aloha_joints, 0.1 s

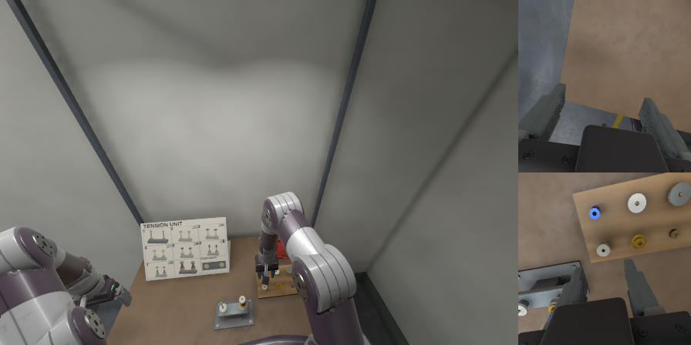R joints -8 40 33 97 3 11 13, 402 -137 139, -1 1 -100, -13 -99 -1, 48. L joints 37 45 -2 110 0 26 -37, 380 429 237, 0 0 -100, 0 -100 0, 94. Torso joints 884. Base. Camera 30 -18 959, 81 -19 -56, -23 -97 0
[0.644, 0.792, -0.030, 1.922, 0.002, 0.458, -0.646, 1.00, -0.142, 0.697, 0.571, 1.695, 0.052, 0.187, 0.221, 0.51, 0.884, 0.000, 0.000, 0.000]

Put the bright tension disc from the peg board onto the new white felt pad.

[0.645, 0.792, -0.030, 1.922, 0.001, 0.458, -0.646, 1.00, -0.008, 0.781, 0.564, 1.620, -0.004, 0.183, 0.142, 0.51, 0.884, 0.000, 0.000, 0.000]
